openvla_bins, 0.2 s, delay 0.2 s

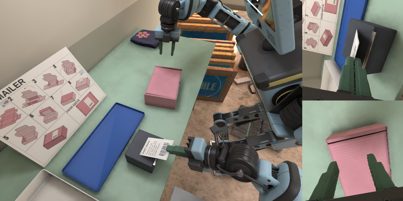R 79 -247 819, 2 66 75, 97 17 -17, 47. L 66 164 533, -80 4 61, 44 73 53, 0. Base. Camera 641, -2 -66 -75

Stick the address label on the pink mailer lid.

128 128 128 128 128 128 109 119 93 149 128 123 123 0 128 128 128
